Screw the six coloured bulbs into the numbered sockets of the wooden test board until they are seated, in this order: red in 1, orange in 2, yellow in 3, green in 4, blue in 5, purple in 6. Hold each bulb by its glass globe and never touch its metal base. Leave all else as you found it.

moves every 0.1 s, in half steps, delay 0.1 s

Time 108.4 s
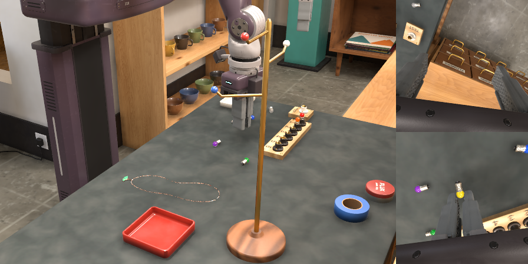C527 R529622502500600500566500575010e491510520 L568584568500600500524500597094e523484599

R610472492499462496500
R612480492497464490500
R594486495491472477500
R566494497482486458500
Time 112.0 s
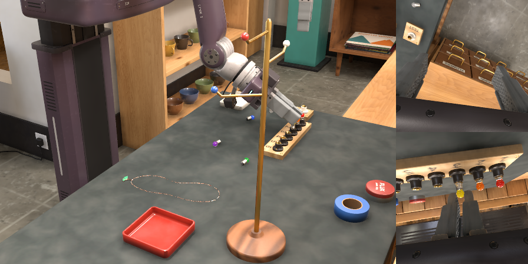C527 R558619502578556470536500593010e491521527 L568584568499600500524500597094e523484599

hold
hold
R500500500500500500508
hold
hold
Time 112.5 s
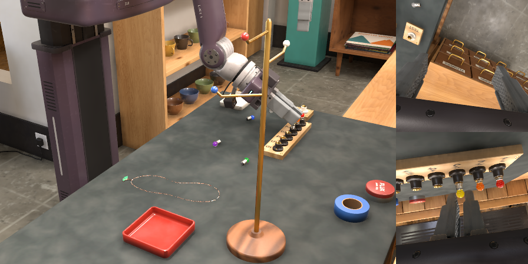C527 R558619502577556470536500593018e491522526 L568584568499600500524500597094e523484599

R498498502
R496496503500500502500
R496498503506500513500
R496500501510500525500
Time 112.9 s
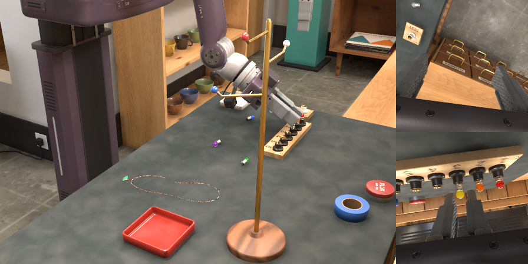C527 R558619502576557471536500593018e491521527 L568584568499600500524500597094e523484599

R496500501514500538500
R496500503519500548500
R494500503522500553500
R492502503520500556500e523486491 Le502504500
